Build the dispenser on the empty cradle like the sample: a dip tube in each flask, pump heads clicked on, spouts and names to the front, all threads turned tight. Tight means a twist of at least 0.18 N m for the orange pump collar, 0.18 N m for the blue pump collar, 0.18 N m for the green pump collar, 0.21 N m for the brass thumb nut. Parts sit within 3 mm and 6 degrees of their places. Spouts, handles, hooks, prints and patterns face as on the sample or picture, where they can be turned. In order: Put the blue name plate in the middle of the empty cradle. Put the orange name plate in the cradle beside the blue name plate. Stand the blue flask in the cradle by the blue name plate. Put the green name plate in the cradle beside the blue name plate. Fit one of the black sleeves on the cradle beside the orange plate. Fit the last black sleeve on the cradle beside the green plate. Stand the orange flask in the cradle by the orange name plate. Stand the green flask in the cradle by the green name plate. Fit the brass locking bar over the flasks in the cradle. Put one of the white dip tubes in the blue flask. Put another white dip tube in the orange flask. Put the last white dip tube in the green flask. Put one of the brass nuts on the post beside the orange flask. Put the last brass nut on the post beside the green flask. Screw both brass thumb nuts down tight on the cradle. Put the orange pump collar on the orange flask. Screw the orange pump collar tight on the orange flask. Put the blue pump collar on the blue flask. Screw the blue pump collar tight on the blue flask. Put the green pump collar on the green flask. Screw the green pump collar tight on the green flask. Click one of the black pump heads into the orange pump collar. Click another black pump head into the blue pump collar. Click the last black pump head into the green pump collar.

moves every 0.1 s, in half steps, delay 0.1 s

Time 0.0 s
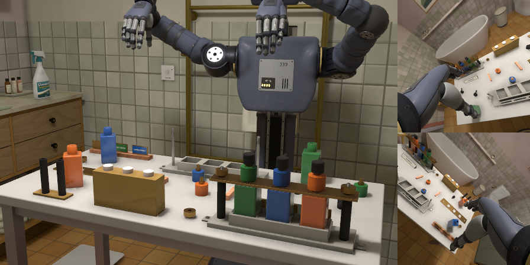C514 R455517610500600500478500402096t515488623i521606624m504606625r487607622l472604602e450497709 L541517550500600500522500597096t515512623i521394624m504394625r487393622l472396602e622499578

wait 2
L497502503502500504500
L492504506506500508500
L485508509510500513500e507504498
L479510514515500520500e510502498
L474510520519498524500e513506497
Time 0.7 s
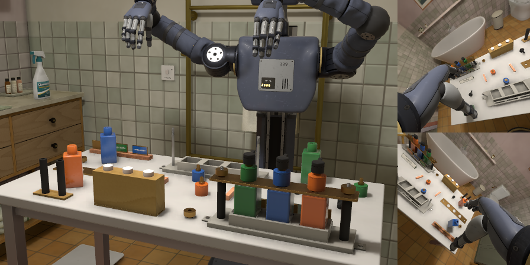C514 R455517610500600500478500403096t515488623i521606624m504606625r487607622l472604602e450497709 L538518552492600505523496597096t515512623i521394624m504394625r487393622l472396602e622500577

L470510527526498529500e512512494
L466508532531496535500e516514493
L463504537537494540500e521516494
L462496541544492541500e521516494
L461488545551488545500e521518494
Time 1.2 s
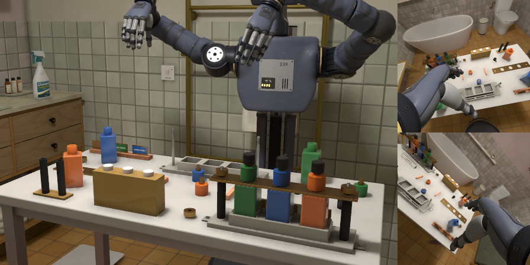C514 R455517610500600500478500402096t515488623i521606624m504606625r487607622l472604602e450497709 L528520562462587532523476594096t515512623i521394624m504394625r487393622l472396602e626503576

L461476548559484548500e526520493
L465466546569482548500e526524493
L472450541579480549500e529524493
L478438534587478548500e531526494
L488428518596474547500e535528495
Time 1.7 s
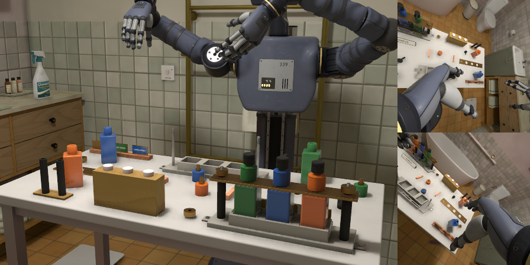C514 R455517610500600500478500403096t515488623i521606624m504606625r487607622l472604602e450497709 L517508575426529560529433569096t515512623i521394624m504394625r487393622l472396602e633508574

L497420500605472545500e537530496
L508416481614474544500e534530497
L518420458621474542500e535532498
L532430433628474540500e537534499
L541446415632478538500e536536501
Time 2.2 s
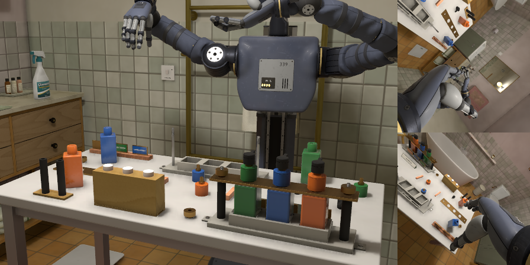C514 R455517610500600500478500403096t515488623i521606624m504606625r487607622l472604602e450497709 L518483569419446522554416492096t515512623i521394624m504394625r487393622l472396602e642516573

L541470412633484533500e530532501
L524494429625494527500e516524500
L499510458614504521500
L477526481608512516500
L468534492606514512500
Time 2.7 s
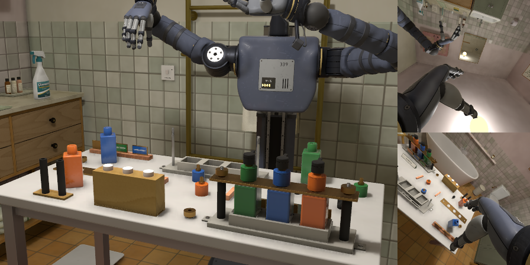C514 R455517610500600500478500402096t515488623i521606624m504606625r487607622l472604602e450497709 L524479548434450444570484431096t515512623i521394624m504394625r487393622l472396602e647522573

L468546495605514508500
L469556500604514505500e477512494
L473566499605508501500e481512495
L486580489604498492500e490510497
L505598475602486485500e503506500
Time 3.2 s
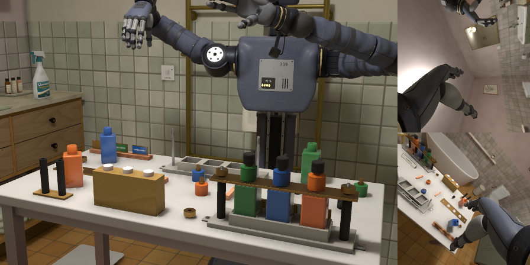C514 R455517610500600500478500403096t515488623i521606624m504606625r487607622l472604602e450497709 L515497546429514431563556446096t515512623i521394624m504394625r487393622l472396602e641525572

L520606475599478480500e509498502
L528594482590472475500e506488502
L528562484574468475500e493474502
L524528486560466477500e482458503
L524506489549464478500e478448505
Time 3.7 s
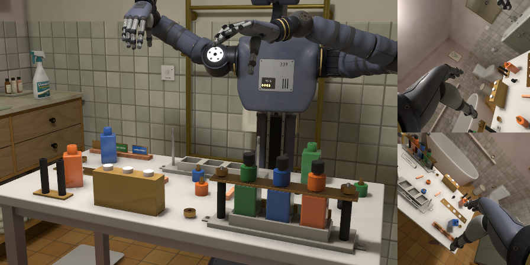C514 R455517610500600500478500402096t515488623i521606624m504606625r487607622l472604602e450497709 L522522541453576455579559516096t515512623i521394624m504394625r487393622l472396602e641524572

L527496496540464479500e477448507
L529492503536466481500e477448509
L529490508535466482500
L531488512531468484500
L529488516527472483500
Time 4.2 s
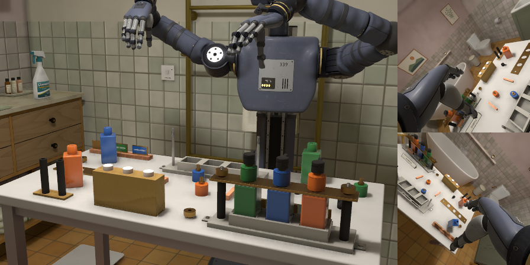C514 R455517610500600500478500402096t515488623i521606624m504606625r487607622l472604602e450497709 L530522542479595477574530560096t515512623i521394624m504394625r487393622l472396602e635511574

L527486517523474485500
L526486519520476488500
L523488519517480488500
L520488516514482489500
L517490514512484492500
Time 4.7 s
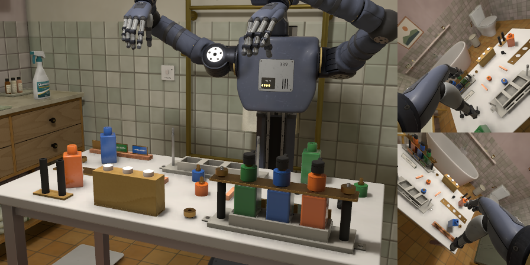C514 R455517610500600500478500403096t515488623i521606624m504606625r487607622l472604602e450497709 L538519547495600494561508579096t515512623i521394624m504394625r487393622l472396602e631502576

L513492513508488494500
L511494509507492495500
L506496505
L503498503
hold
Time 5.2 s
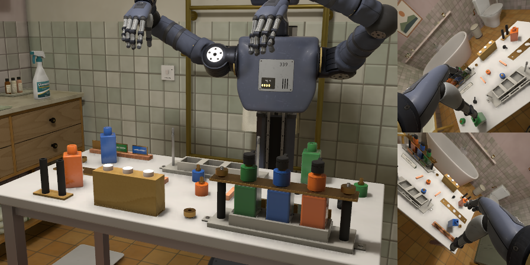C514 R455517610500600500478500403096t515488623i521606624m504606625r487607622l472604602e450497709 L541517550499600500554500584096t515512623i521394624m504394625r487393622l472396602e629499578

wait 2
Rr500497501
Ri501500500m501500500r500476499l501488505
Ri502500500m502500500r501442481l505457504
Rr502439455l507437481
Ri502500500r502460450l505448457
Rl503476457
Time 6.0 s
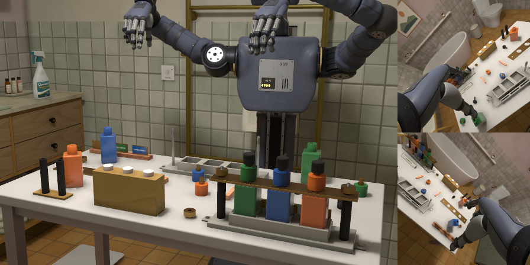C514 R455517610500600500478500403096t515488623i523605624m506606625r488552604l476562606e450497709 L541517550499600500555500584096t515512623i521394624m504394625r487393622l472396602e629499578

Rr501499488
Rr501500497l500501491
R500504500t500505501i500491501m500494500r501501495l500501495
R501514498t500512501i500485501m500488500
R501530496500502500500i500486500m500488500
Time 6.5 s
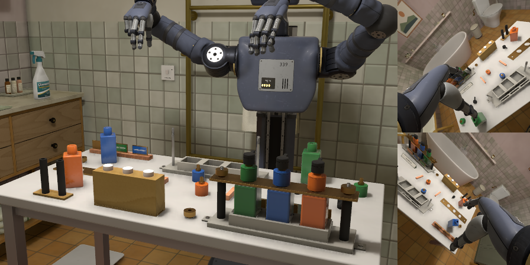C514 R455517610500600500478500403096t515489623i524603625m506605625r490540569l478539561e450497709 L541517550499600500555500584096t515512623i521394624m504394625r487393622l472396602e629499578

R496554492500504500500t500513500i500489500m500488500
R494576488500506500500t500513500i500488500m500488500
R494588488500506500500t500514500i500487500m500488500
R494590488500506500500t500513500i500488500m501488500e492520504
R497590487500508500500t500512500i500488500m501488500
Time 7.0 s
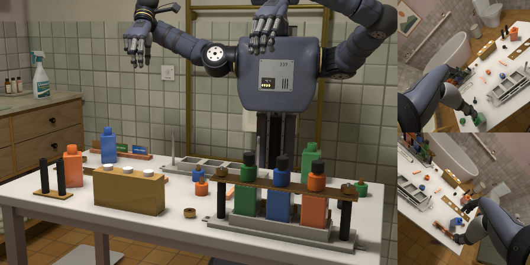C514 R454533608500600500474500403059t515509624i524581625m506585625r490541566l478539559e447504709 L541517550499600500555500584096t515512623i521394624m504394625r487393622l472396602e629499578

R497592487499508502500t500510500i500488500m500488500
R497592487499506502500t500509500i500495500m500488500
R496592486500506500500t500509500i500494500m500495500
R494592488500506500500t500504500m500495500
R494592488500506500500t500503500m500496500
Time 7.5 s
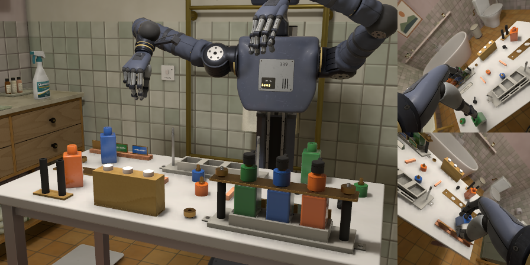C514 R453559604500600500468500405028t515524624i524568625m506568625r490541566l478539559e445507707 L541517550499600500555500584096t515512623i521394624m504394625r487393622l472396602e630499578

R497592487500508500500m500498500
R496590486499508502500t501510497i499495498m500495498r500500498l501500499
R494586488499506502500t500501500i500499500m500499500r499500500l501500500
R496574489500506500500t500507498i499496499m500495498r500500499l501500499
R498552493t501511497i499495499m499494498r500500497l500500498
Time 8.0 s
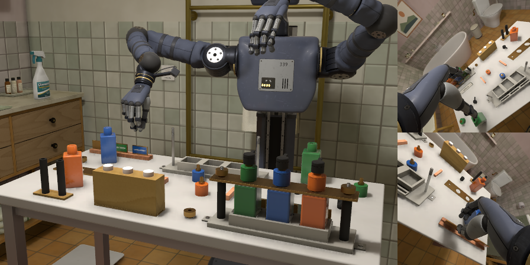C514 R452584601500600500462500408015t516532623i523561624m506563624r490541565l479539559e439517700 L541517550499600500555500584096t515512623i521394624m504394625r487393622l472396602e630499578

R498532496t500498501i500502501m500501501r500500501l500500501
hold
Rr500500502l500500502
R500500500m500502500
hold
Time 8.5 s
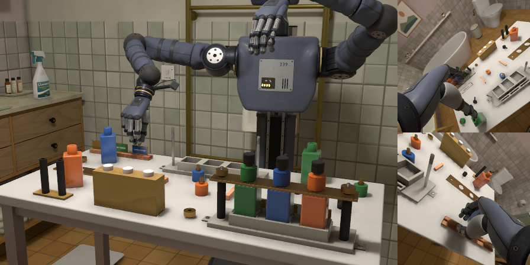C514 R451592600500600500460500408018t515530624i523563626m506564626r490540566l479539560e438522697 L541517550499600500555500584096t515512623i521394624m504394625r487393622l472396602e630499578

R502502501
R500508503
R497516503
R497520503500500503500
R499522502
